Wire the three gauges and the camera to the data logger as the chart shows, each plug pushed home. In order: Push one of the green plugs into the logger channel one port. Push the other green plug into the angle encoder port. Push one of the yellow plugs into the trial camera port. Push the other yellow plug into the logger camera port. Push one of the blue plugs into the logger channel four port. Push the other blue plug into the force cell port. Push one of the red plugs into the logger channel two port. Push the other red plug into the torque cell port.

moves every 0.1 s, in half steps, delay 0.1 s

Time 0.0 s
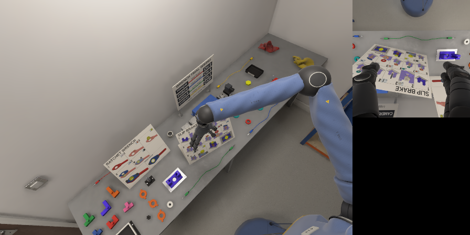C558 R503774377501600499422500438152t500408677i515590678m485590678e610658377

R501498496
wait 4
R499496498
hold
hold
hold
Rt500501500i500499500m500499500
R499492496t500509500i500491500m500491500
R499488496t500512500i500488500m500488500
R501490496t500511500i500489500m500489500
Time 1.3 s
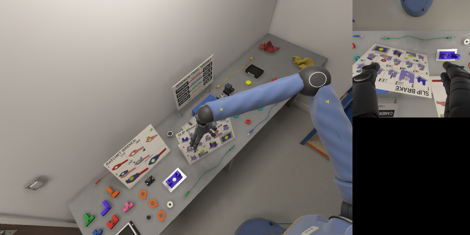C558 R503773377501600499422500438152t500411677i515588679m485588679e610658377

R501494496t500509499i500490499m500490499
Rt500507500i500489500m500489500
Rt500506500i500489500m500489500
Rt500506500i500489500m500489500
Rt500507500i500489500m500489500
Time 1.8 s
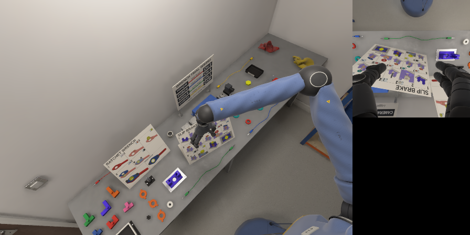C558 R503772377501600499422500438118t500427677i515568678m485568678e610657376

R499496496t500507500i500489500m500489500
R500494494t500508500i500489500m500489500
Rt500508500i500489500m500489500
Rt500509499i500488497m500488497
Rt500509500i500488492m500488492
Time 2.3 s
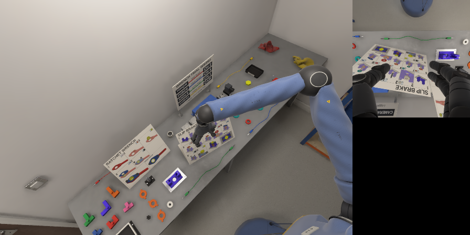C558 R503772377501600499422500438091t500438677i515551678m485551678e610657376

Rt500509500i500488487m500488487
Rt500509500i500488485m500488485
R499494496t500511494i500489489m500489489
R499484496t500512490i500490494m500490494e496492501
R499472496t500512485i500491498m500491498e496476501
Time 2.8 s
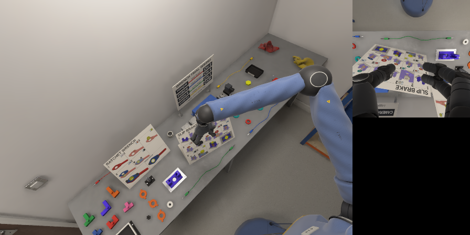C558 R503771377501600499422500438056t500453674i515532661m485532661e610656376

R499460496t500512486i500488499m500488499e496466501
R501452496t500510491i500495500m500495500e498464501
R500448498t500508496i500495500m500495500e498462501
R500450498t500506499i500497500m500497500e498460501
R499454496t500505500e496462501
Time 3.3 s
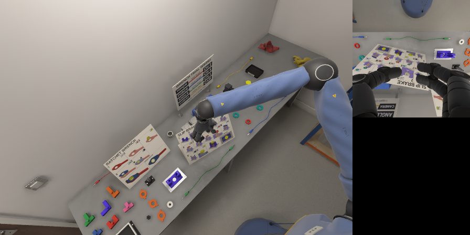C558 R503761377501600499422500438031t500469658i515522660m485522660e610647376

R499458496t500507500e496466501
R499460496i500499500m500499500e495468503
R499456496t500505500e495466503
R501456496t500501500e496462501
R501460496t500501499i500498499m500498499e496464501
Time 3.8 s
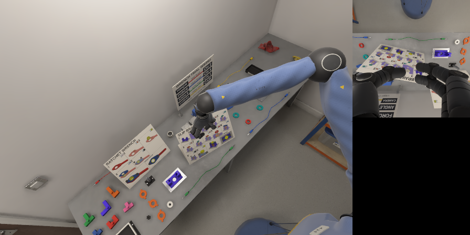C558 R503749377501600499422500438019t500477658i515519660m485519660e610635376

R499458496t500504498i500496498m500496498e495466503
R499454496t500502500i500500501m500500501e495464503
R500454498t500502500i500499500m500499500e497464503
R500458498t500500501i500502501m500502501e495464503
R499468496t500500501e493468504
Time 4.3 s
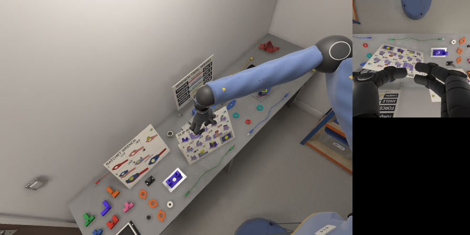C558 R503738377501600499422500438015t500480658i515517660m485517660e610624376

R499480496e493482504
hold
hold
hold
hold
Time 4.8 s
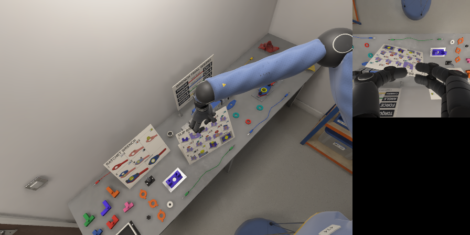C558 R503734377501600499422500438016t500480658i515518660m485518660e610618376

hold
B501500500
B505497501
B513494503
B521491505
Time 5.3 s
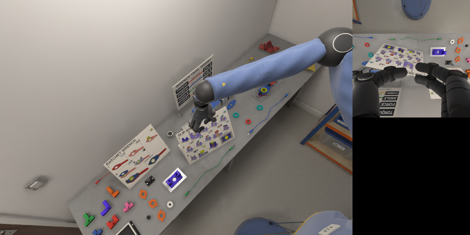C558 R502733378501600500422500437016t500480658i515518660m485518660e610618377

B528487506
B533485507
B538483508
B542481509
B543481510
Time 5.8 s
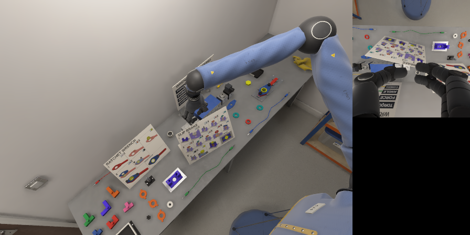C558 R492734396501600499424500435016t500480658i515518660m485518660e598619399

B542481510
B539482509
B535484507
B531486506
B524490505
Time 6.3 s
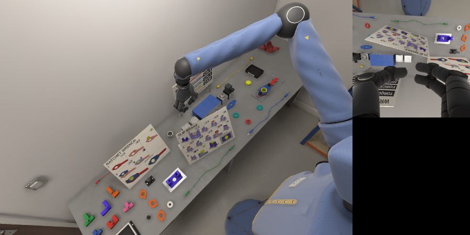C558 R480734414501600499426500433016t500480658i515518660m485518660e587618420

B516493504
B508496502
hold
hold
hold
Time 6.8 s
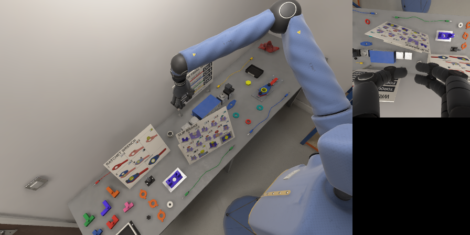C558 R478733417501600499427500432016t500480658i515518660m485518660e585618424

hold
R491512502498496500500
R486526499499490498500
R476550496497482495500
R467570494493474494500
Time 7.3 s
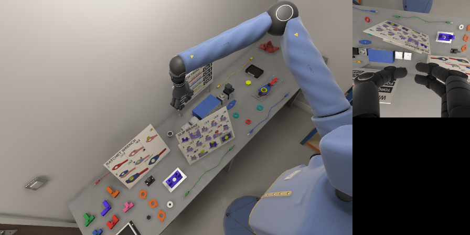C558 R476738418502600498430500428016t500480658i515518660m485518660e582620424

R460586496494468492500e423550487
R457592498494466492500e411550476
R455596497494466490500
R455594497496466491500
R455596497496464491500e404582465
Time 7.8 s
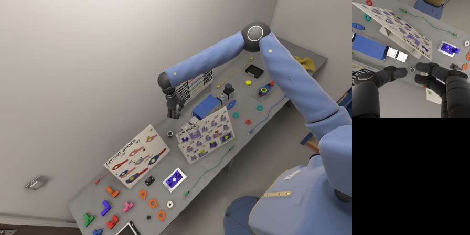C558 R464763417513599493456499410016t500480658i515518660m485518660e561633419

R457594498496466491500e406592464
R460598494498466491500
R463596493500466492500
R468594488500468492500e416590442
R477592486500470492500e428596449
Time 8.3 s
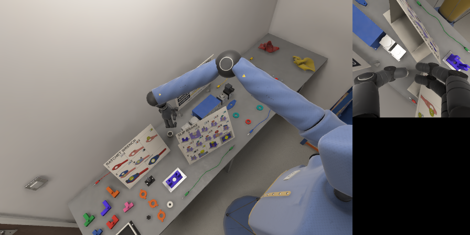C558 R452793417525597495490497401016t500480658i515518660m485518660e531659404

R488590483500472492500e443588455
R495586480501474494500e455586464
R500586477501476496500e464588470
R503582478501478496500e471576474
R506580477501480496500e475576477
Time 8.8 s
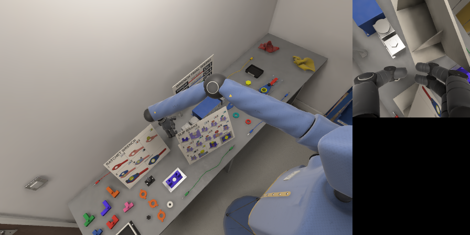C558 R451818412532595500515496401016t500480658i515518660m485518660e520681396

R508578477501480496500e481582479
R516576479500484498500e488570483
R520568484500488498500e494562492
R525558492502492500500e504558507
R533560492502496500500e511556515
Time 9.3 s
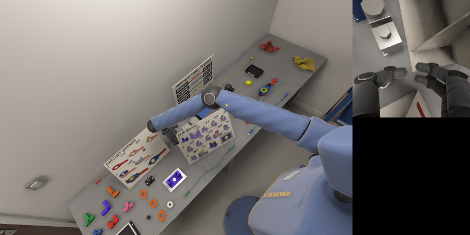C558 R455839408534594505528495404016t500480658i515518660m485518660e519697395

R533546500500498500500
R533546498
R529536499
R521526497
R511512497
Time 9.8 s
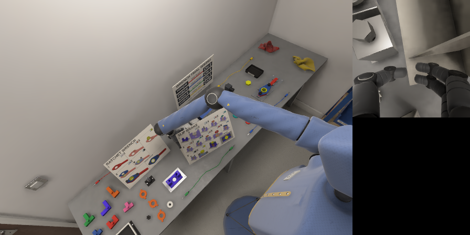C558 R462850408534594505529495404016t500480658i515518660m485518660e523703399

hold
hold
hold
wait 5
R500498500
hold
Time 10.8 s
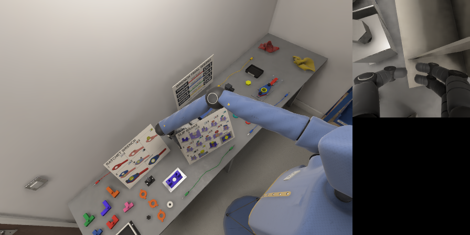C558 R463851408534594505529495404016t500480658i515518660m485518660e523704400

hold
R501496496
hold
R500498498
R496508499502500500500
R492520498e490542481
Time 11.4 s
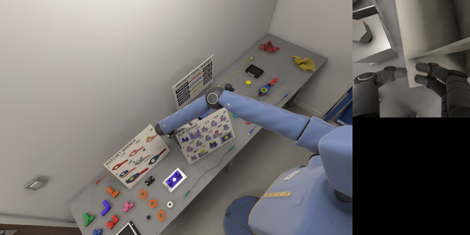C558 R463851408534594505529495404016t500480658i515518660m485518660e523704400

R492528498e491556479
R492532498e488554474
R495524497e487540476
R499516496
R500506498502500500500
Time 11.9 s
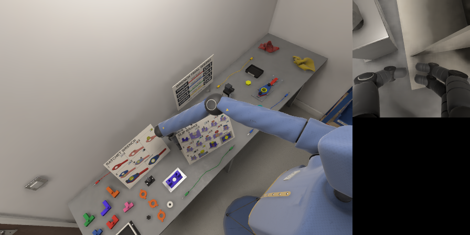C558 R461859408534594505529495404016t500480658i515518660m485518659e522714396

hold
Rm500501502
R502502499m500501503
hold
Rm500502504
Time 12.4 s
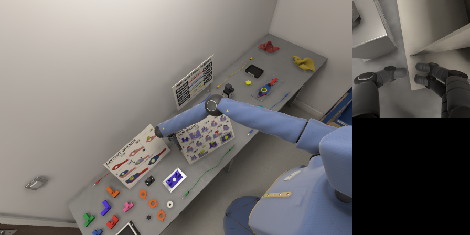C558 R461859408534594506529495404016t500480659i515518660m485518658e522714396

hold
Rm500502504
R503504497
R507504489500498498500m500502504
R513504483500494498500m500503504
R518502476502492499500m500505505
R521502472502490500500m500508506
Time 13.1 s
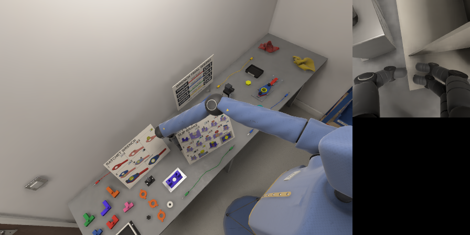C558 R462859407534594506531495405014t500480659i515518660m485514658e522713397

R522502470500490500500m500509506
R522502470500490498500m500510506
R522504470500490498500m500510506
R522504470500490498500m500511506
R522504470500490498500m500511506
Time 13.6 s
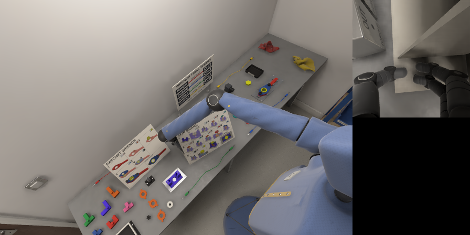C558 R467859401532594510539496408015t500480659i515518660m485515659e525709401

R524504471500490498500m500512506
R524504471500490498500
R525504473500490498500m500512506
R525504473499490498500m500512506
R525506473500490498500
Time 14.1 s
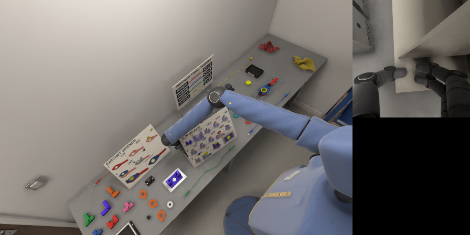C558 R472858394532594513547496412016t500480659i515518660m485518659e526707403

R523506475500492498500m500511506
R518504478500494498500
R512504486
Rm500510507
hold
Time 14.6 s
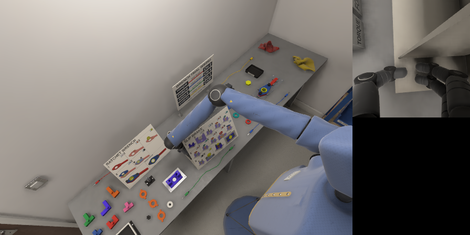C558 R476858390531594514553496415017t500480659i515518660m485519660e527705404

hold
hold
R500496498
R497488503
R486490515500510500500m500507504
R476496523500520500500m500503501e491514487
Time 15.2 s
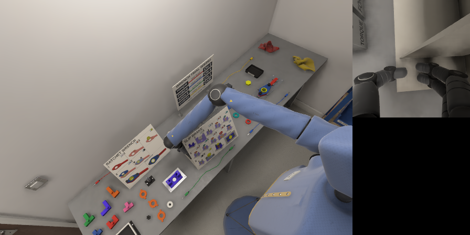C558 R475857391532594513550495414021t500480659i515518660m485527666e527705405

R476506521502516499500m500498499
R485514511502508499500m500496498
R500514498502502500500m500494498
R514512487502498500500m500493499
R519510482502496500500m500494500
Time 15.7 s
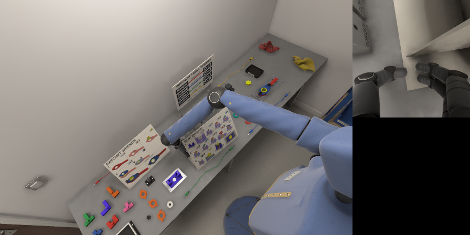C558 R472858393533594511544495410018t500480659i515518660m485521660e526707403

R521508481502494500500m500497501
R522504479m500501503
R523502475502496499500m500504504
R520502476500494498500m500506505
R517502480m500507505
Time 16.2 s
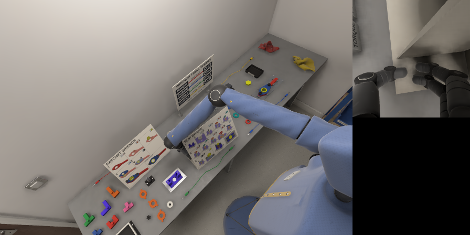C558 R477859388532594513547496412013t500480659i515518660m485513658e527706404

R512502486m500508505
Rm500509506
Rm500510506
Rm500511506
Rm500512506
Rm500512507
Rm500512507
Rm500512507
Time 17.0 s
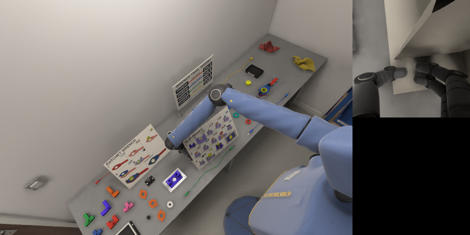C558 R478859387532594512548495412015t500480659i515518660m485517659e528706405

R505504495502498500500
R509506490502496500500m500512507
R515506483500494498500
R517506480500494498500
R516504479502492499500
R503500488m500511507
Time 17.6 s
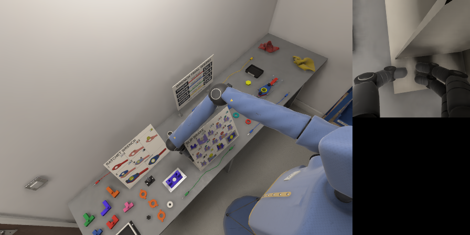C558 R480858385531594513551495414016t500480659i515518660m485519659e528705406

R488494499
R480490505
R480490505m500506504
R489494503m500501501
R498496500m500497499
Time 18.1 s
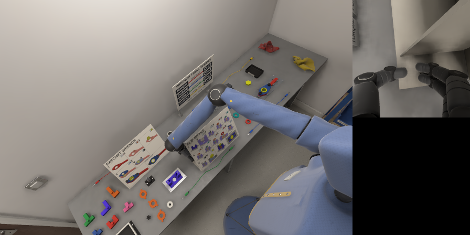C558 R477857385531594515553496415021t500480659i515518660m485529666e526704404

Rm500495497
Rm500493496
R499496498t500497500i500503500m500496496
R490492491500498502500m500497497
R479486484497496503500
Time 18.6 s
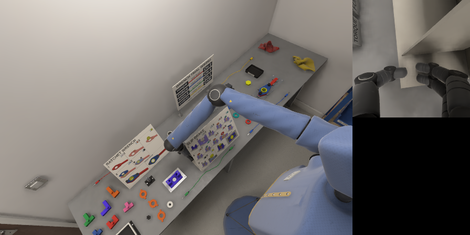C558 R477856386531594515553496415019t500479659i515519660m485522662e526704404

R463474474497492505500e484482482
R448462462496490507500
R447450449496490509500
R456442444495490511500
R470432437495490513500
